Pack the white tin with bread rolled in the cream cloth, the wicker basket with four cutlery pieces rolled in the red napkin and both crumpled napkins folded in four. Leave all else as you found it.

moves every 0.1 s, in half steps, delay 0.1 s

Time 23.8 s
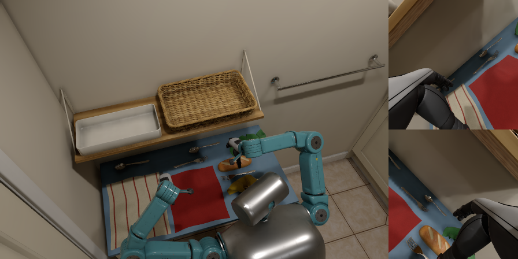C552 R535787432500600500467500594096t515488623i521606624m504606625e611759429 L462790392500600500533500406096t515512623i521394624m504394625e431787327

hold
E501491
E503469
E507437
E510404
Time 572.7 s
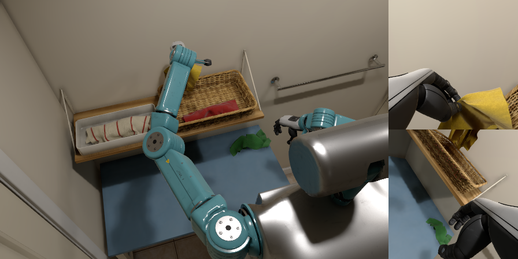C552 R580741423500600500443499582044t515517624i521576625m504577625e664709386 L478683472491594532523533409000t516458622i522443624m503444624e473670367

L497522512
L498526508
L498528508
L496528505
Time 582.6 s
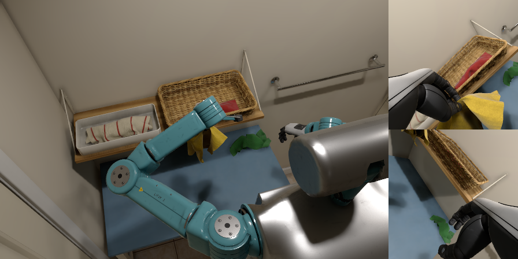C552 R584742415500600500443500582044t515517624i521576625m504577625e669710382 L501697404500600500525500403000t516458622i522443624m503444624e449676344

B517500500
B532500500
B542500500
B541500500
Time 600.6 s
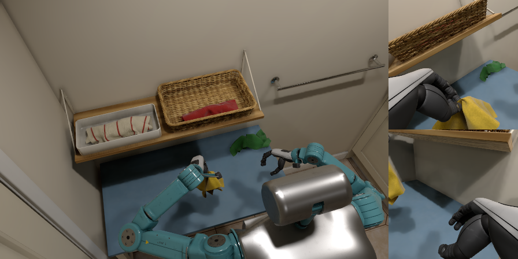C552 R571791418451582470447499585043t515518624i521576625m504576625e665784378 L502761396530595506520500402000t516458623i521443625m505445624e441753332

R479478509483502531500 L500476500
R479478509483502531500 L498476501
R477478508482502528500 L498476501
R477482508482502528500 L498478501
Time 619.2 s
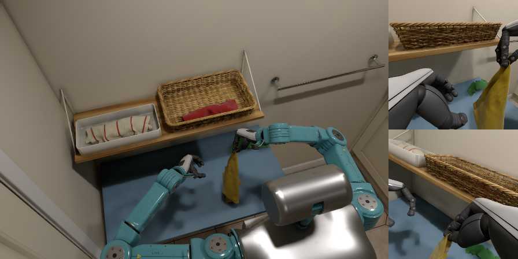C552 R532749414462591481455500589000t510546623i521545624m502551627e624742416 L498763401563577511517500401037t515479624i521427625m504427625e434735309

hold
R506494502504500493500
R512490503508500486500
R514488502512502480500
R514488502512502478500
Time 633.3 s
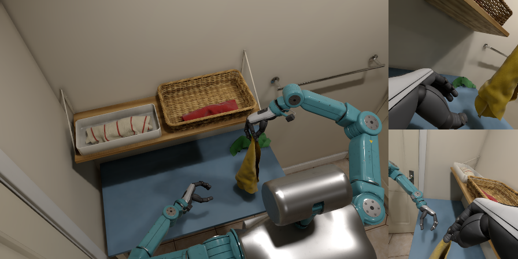C552 R548734417486591460406500534000t509548622i519533618m502554628e645713413 L505803394589543515516500401037t515479624i521427625m504427625e440760301

R490500506500536500500e516472488
R490500506500536500500
R492500506500534500500
R492500506500530500500
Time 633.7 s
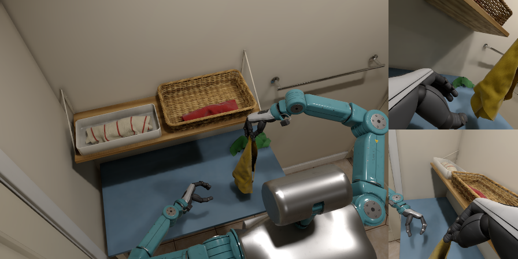C552 R545734418476591465418500557000t509548622i519534618m502554628e647708410 L505803394589543515516500401037t515479624i521427625m504427625e440760301

R492498506500528500500
R493500504500526500500
R493500504500526500500
R493500504500524500500
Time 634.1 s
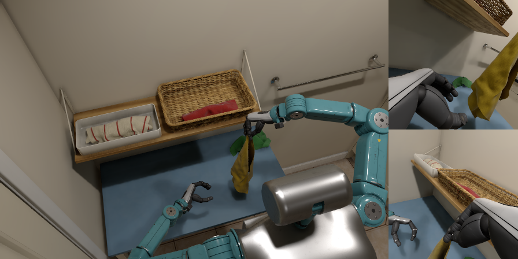C552 R544734420469590470431500572000t509548622i519534618m502554629e647704409 L505803394589543515516500401037t515479624i521427625m504427625e440760301

R493500502500522500500
R493500502500520500500
R496500501500512500500
hold
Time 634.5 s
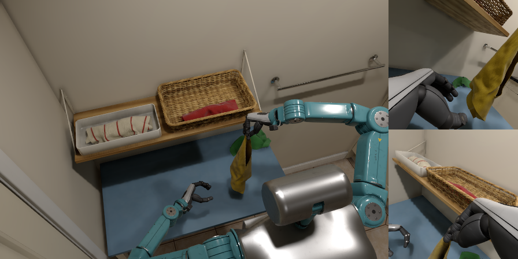C552 R542734421465590475443500582000t509548622i519534618m502554629e646701408 L505803394589543515516500401037t515479624i521427625m504427625e440760301

hold
hold
hold
hold
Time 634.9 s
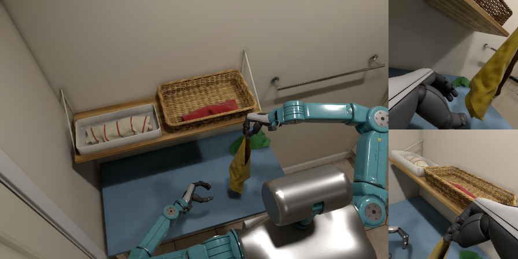C552 R542734421465590476443500582000t509548622i519534618m502554629e646701408 L505803394589543515516500401037t515479624i521427625m504427625e440760301

hold
hold
hold
hold
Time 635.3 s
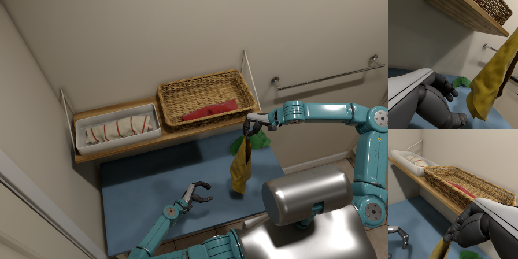C552 R542734421465590476443500582000t509548622i519534618m502554629e646701408 L505803394589543515516500401037t515479624i521427625m504427625e440760301

hold
hold
hold
hold
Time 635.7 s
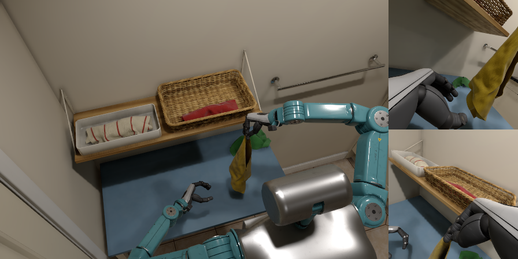C552 R542734421465590476443500582000t509548622i519534618m502554629e646701408 L505803394589543515516500401037t515479624i521427625m504427625e440760301

hold
hold
hold
hold
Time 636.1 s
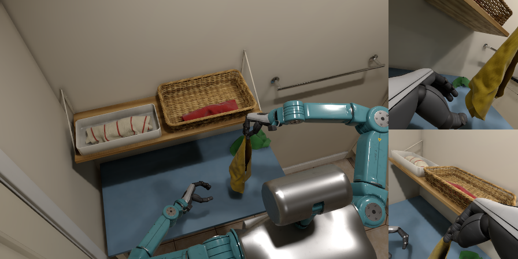C552 R542734421465590476443500582000t509548622i519534618m502554629e646701408 L505803394589543515516500401037t515479624i521427625m504427625e440760301

hold
hold
hold
hold
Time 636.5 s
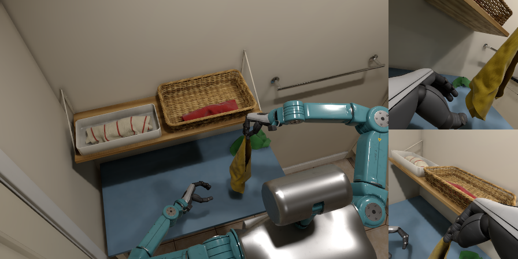C552 R542734421465590476443500582000t509548622i519534618m502554629e646701408 L505803394589543515516500401037t515479624i521427625m504427625e440760301

hold
hold
hold
R502500501500492500500e501498498 L501500502499502498500
R502500499502484501500 L503500505499504498500
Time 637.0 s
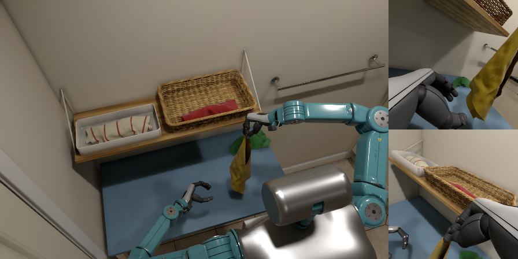C552 R542734420465590475442500582000t509548622i519534618m502554629e646701408 L505803394589543515516500401037t515479624i521427625m504427625e440760301

R503500497502478501500 L502500507500506500500t500496500i500502500m500501500e498500514
R503500497500476500500 L502500507500506500500t500499500i500501500
R501500496500476500500 L502500507500506500500
R501500496502476501500 L505500505500506500500t500502500
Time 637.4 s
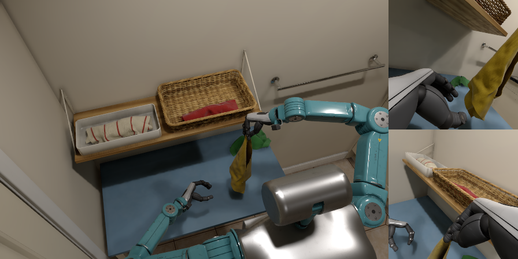C552 R543734420469591471430499572000t509548622i519534618m502554629e647704409 L506803395590542511512499401034t515477624i521428625m504428625e440761304

R503500497502476501500 L504498507500506500500
R503500497500474500500 L504500507501506498500
R503500497500472500500 L502500509501506498500
R502500494502470501500 L502500507500508500500
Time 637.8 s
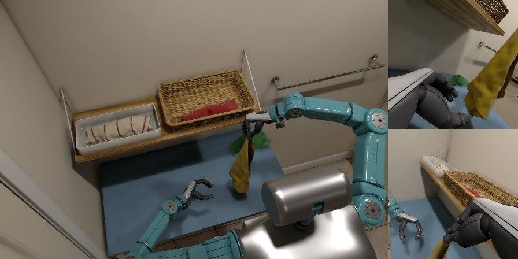C552 R544734419475591467418499558000t509548622i519534618m502554629e646708411 L507803397591541507508500400035t515479624i521428625m504428625e441763306

R502500494502470501500 L504500507500508500500
R504500495502468501500 L504500509500508500500t500499500
R504500495500466500500 L504500509500508500500
R502500494500466500500 L503498511501508498500
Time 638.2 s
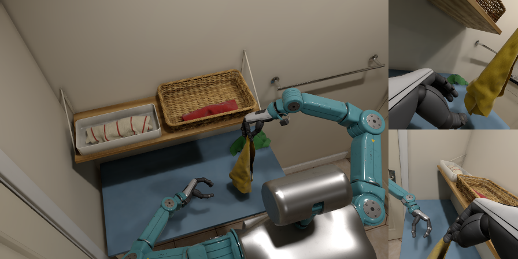C552 R544734418483591463407498538000t509548622i519534618m502554628e643713413 L507803398591541502502500400035t515478624i521428625m504428625e442764309

R502500492502464501500e475510508 L505500512499508498500
R504500493502462501500e473506507 L503500511498508499500
R504500493502462501500 L506500510500510500500
R502500492502462501500 L504498509500510500500
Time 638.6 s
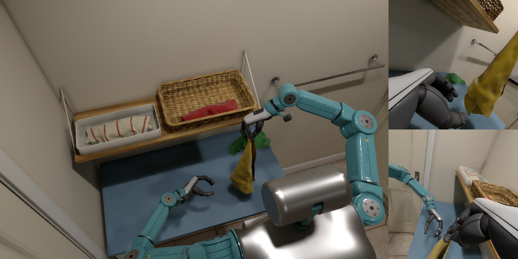C552 R546734416494592461400497508000t509548622i519534618m502554628e637715415 L508803401591540495495499400034t515478624i521428625m504428625e443766313

R502500492502462499500 L506500510501510498500m500501500
R502500492502460499500 L505498512501510498500
R504500493502460501500 L505498512501510498500
R504500493502460501500 L503500511500510500500
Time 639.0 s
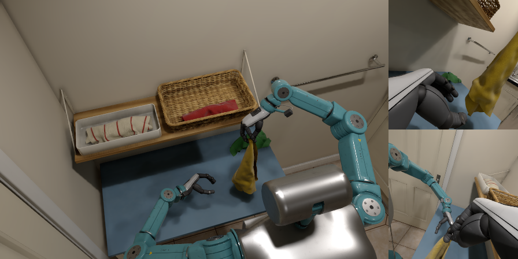C552 R546734414504592462401497483000t509548622i519534618m502554629e629717416 L509803402591539489488500401034t515478624i521428625m504429625e444768317

R505500491502460501500 L505500512500508500500
R503500490502460499500 L505500512500508500500
R502500492502462499500 L506500510500510500500t500496500i500502500m500501500
R502500492502464501500e462492496 L503500511501510498500t500499500i500501500m499500500
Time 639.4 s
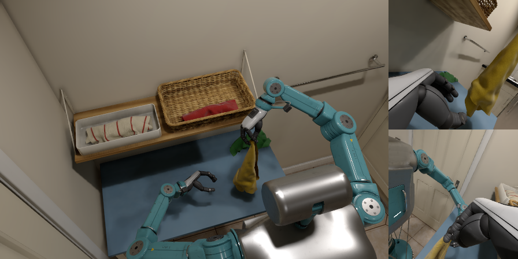C552 R548734413514593466410498455000t509549621i519534618m502555629e620717416 L510803405590539483481500402034t515478624i521428625m504429625e446770322

R504500493502464501500 L503500511499508498500
R505500491502464501500 L506498510500508500500
R503500490502466499500 L506498510500508500500t500501500
R502500492502468499500 L504500509500508500500m501500500
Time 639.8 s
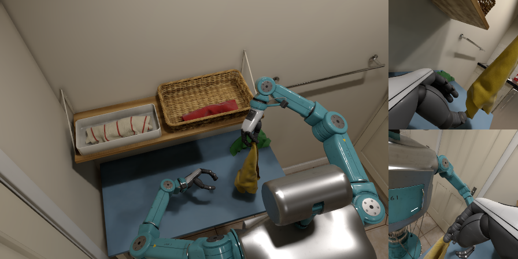C552 R549734411522593472425498434000t509549621i519534618m502555629e612716415 L511803406589538477475500403032t515477624i521429625m503429625e448771326

R502500492502470501500 L504500509500508500500
R504500493500470500500 L504500507501508498500
R504500493501472498500 L504500507501506498500
R502500494502472499500e476484489 L504498507500506500500
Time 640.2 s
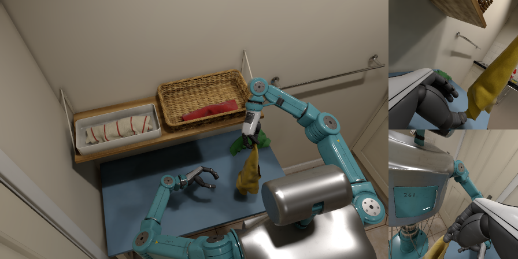C552 R550734410528594478442498419000t509549621i519534618m502555629e605716413 L512803408588537472469500405033t515477624i521429625m504429625e450772330

R502500494502474501500e485472487 L502500507500506500500
R504498495502476501500e492462485 L502500507500506500500
R504498493502476501500e492458483 L504500507500506500500
R504500495500478500500e488460482 L502500507500506500500
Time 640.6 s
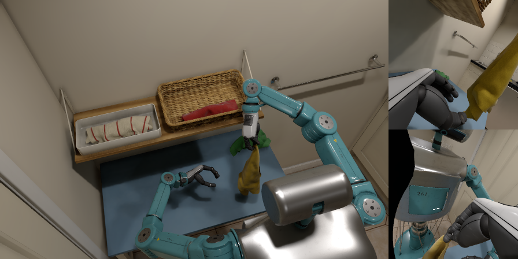C552 R551734409531594485458500409000t509549621i519534618m502555629e603709410 L513802409587537468465500406033t515477624i521429625m504429625e451773334

R502500494500478500500e485458479 L502498507500506500500
R502500494502480501500e485460479 L503500505500504500500
R501500496502486501500 L501500502
L499500502500502500500
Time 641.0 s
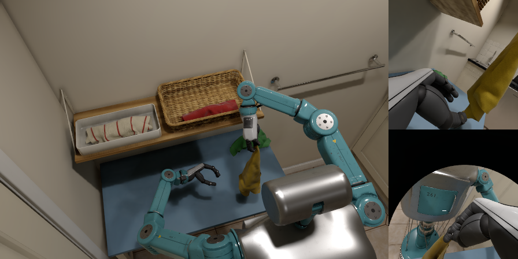C552 R551734408533594491472500404000t509549621i519534618m502555629e600701406 L513802411586537465462500407033t515477624i521429625m504429625e452773336

hold
hold
hold
hold
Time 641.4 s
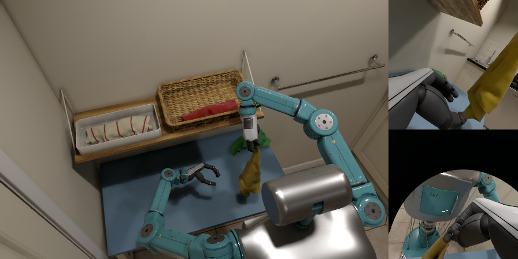C552 R551734408533594491473500404000t509549621i519534618m502555629e600702406 L513802411586537464461500408033t515477624i521429625m504429625e453773337

hold
hold
hold
hold
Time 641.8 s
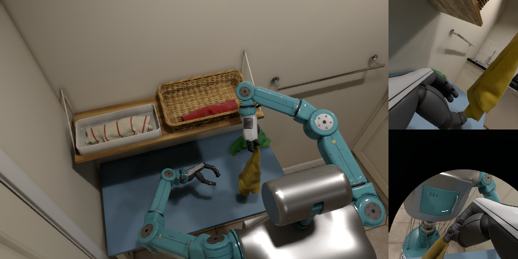C552 R551734408533594491473500404000t509549621i519534618m502555629e600702407 L513802411586537464461500408033t515477624i521429625m504429625e453773337

hold
hold
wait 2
R498496493 L500492500499506498500
R495492488 L498486499497514495500i500499500
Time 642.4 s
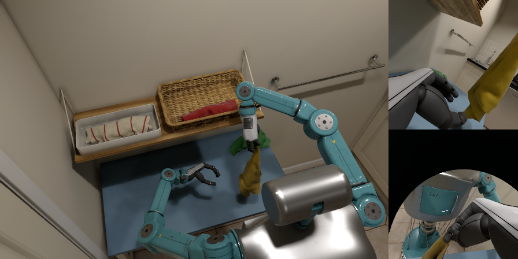C552 R551734408533594491473500404000t509549621i519534618m502555629e600701406 L513802411585537463460500408033t515477624i521429625m504429625e453773337

R492488485 L498482501498520493500
R492486485 L498482501498522493500t500501500m500499500
R490486483 L497478503497524495500
R491484481 L499478502495526495500t500501500i500499500
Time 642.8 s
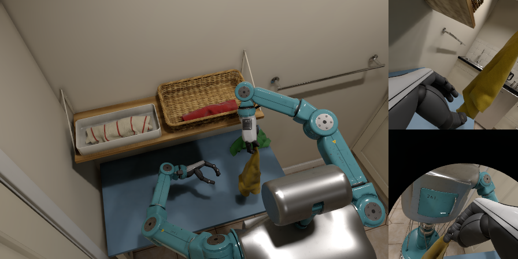C552 R549732404533594491473500404000t509549621i519534618m502555629e599700405 L512798410580532449446500416034t515478624i521429625m504428625e457772345

R489484478 L501478502493528494500t500501500
R488484476e492502498 L503478503494530492500
R488482476e490504499 L505476504493532494500
R488482476e488504499 L508476502493532494500
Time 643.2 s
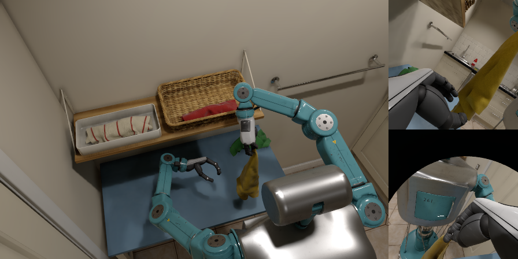C552 R546727399533594491473501404000t509549621i519534618m502555629e597700405 L512792410567525430428500431035t515478624i521428625m504428625e465768358

R488482476e491500495 L514478496495532495500
R488482476 L519480491493532494500
R487482478 L524482488493530496500
R489484480 L528484487495528496500
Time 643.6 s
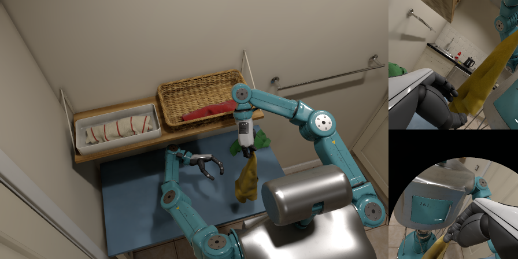C552 R544724395533594491473501404000t509549621i519534618m502555629e595699403 L515788408552519417415500447035t515478624i521428625m504428625e475764368

R490486483 L529488485495526496500
R492488483 L529488485494524498500e531488521
R492488485 L529490485494520498500e520484518
R494490486 L525490486496518499500e514478516
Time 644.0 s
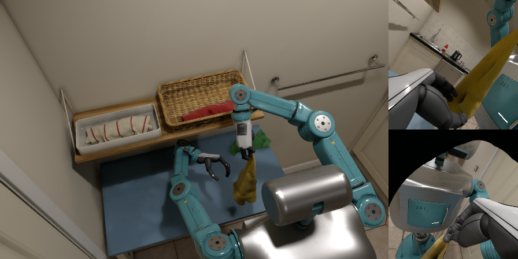C552 R542721391533594491473500404000t509549621i519534618m502555629e594698402 L521785405538515409407500462035t515478624i521428625m504428625e482761373

R496494491 L515496492e509484511
R499498498 L505498497498504499500e503494503
L500500500e502500501
hold
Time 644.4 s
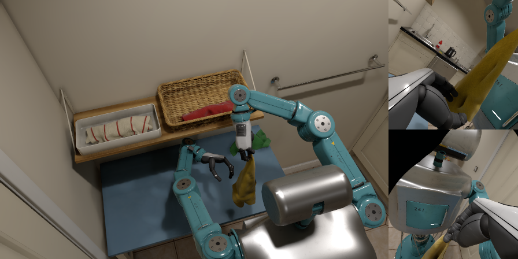C552 R542721390533594491473500404000t509549621i519534618m502555629e593697401 L522785404533514407406500467035t515478624i521428625m504428625e483759375

hold
hold
hold
hold
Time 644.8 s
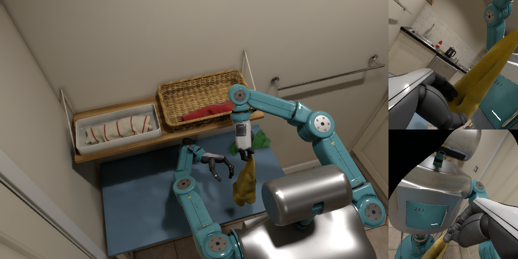C552 R542721390533594491473500404000t509549621i519534618m502555629e593697401 L522785404533514407406500467035t515478624i521428625m504428625e483759375

hold
hold
hold
hold
hold
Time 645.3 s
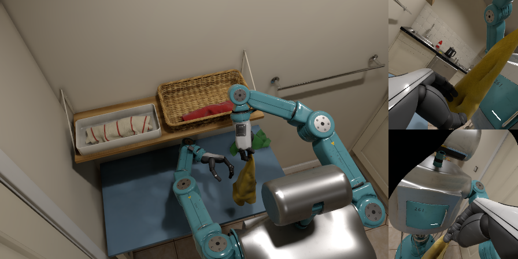C552 R542721390533594491473500404000t509549621i519534618m502555629e593697401 L522785404533514407406500467035t515478624i521428625m504428625e483759375

hold
hold
hold
hold
hold
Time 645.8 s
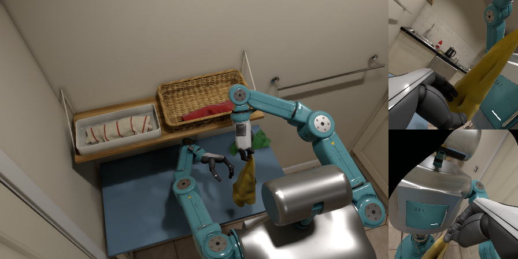C552 R542721390533594491473500404000t509549621i519534618m502555629e593697401 L522785404533514407406500467035t515478624i521428625m504428625e483759375

hold
hold
hold
hold
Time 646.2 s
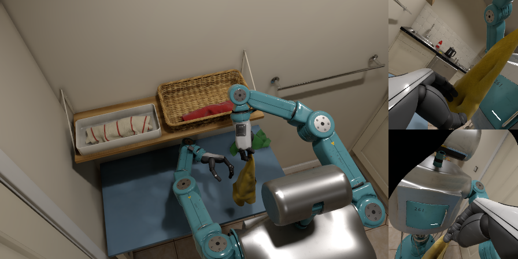C552 R542721390533594491473500404000t509549621i519534618m502555629e593697401 L522785404533514407406500467035t515478624i521428625m504428625e483759375

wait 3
L505502497
L507504496
L508504494
L508504492
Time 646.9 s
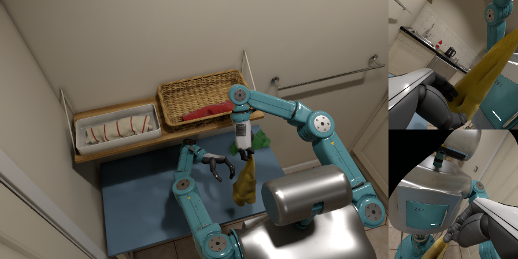C552 R542721390533594491473500404000t509549621i519534618m502555629e593697401 L523785403533514407406500467035t515478624i521428625m504428625e482760374

L508504492
L509504490
L510504488
L508502488
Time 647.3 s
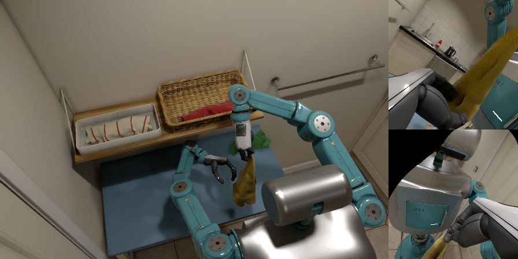C552 R542721390533594491473500404000t509549621i519534618m502555629e593697401 L525786401533514407406500467035t515478624i521428625m504428625e479762372

L506500487
L506500485
L507500483
L505500483
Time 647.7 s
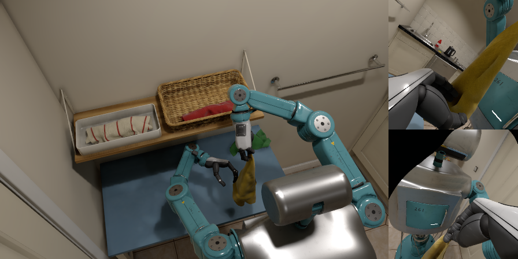C552 R542721390533594491473500404000t509549621i519534618m502555629e593697401 L527786398533514407406500467035t515478624i521428625m504428625e475763369

L504500485
L502500486
L500500485
L497500487
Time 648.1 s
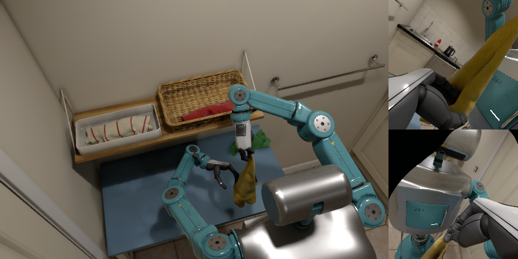C552 R542721390533594491473500404000t509549621i519534618m502555629e593697401 L527786394533514407406500467035t515478624i521428625m504428625e471764366

L497500489
L497500489
L495500488e486494492
L494500490
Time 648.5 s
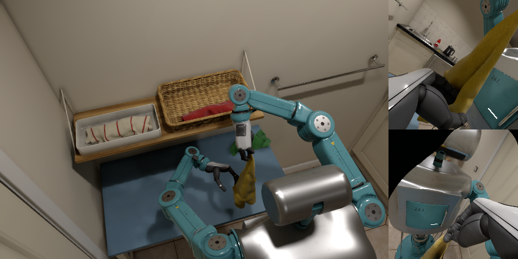C552 R542721390533594491473500404000t509549621i519534618m502555629e593697401 L526786392533514407406500467035t515478624i521428625m504428625e469764364

hold
hold
hold
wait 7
L499502496
